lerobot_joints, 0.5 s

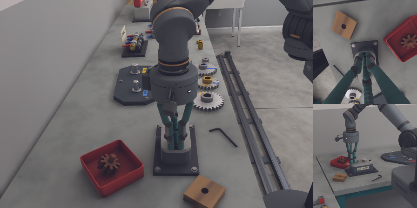R joints -12 -18 38 91 -15 59 67, 567 236 77, 0 0 -100, 81 59 0, 12. Torso joints 792. Camera 569 751 520, 6 -84 -54, -100 -4 -5
{"j1.pos": -12.0, "j2.pos": -17.6, "j3.pos": 38.5, "j4.pos": 90.8, "j5.pos": -15.4, "j6.pos": 59.4, "j7.pos": 67.2, "grip.pos": 9, "t1.pos": 792.4}

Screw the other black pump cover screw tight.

{"j1.pos": -19.0, "j2.pos": -8.1, "j3.pos": 38.1, "j4.pos": 91.6, "j5.pos": -15.6, "j6.pos": 59.2, "j7.pos": 123.7, "grip.pos": 0, "t1.pos": 792.4}
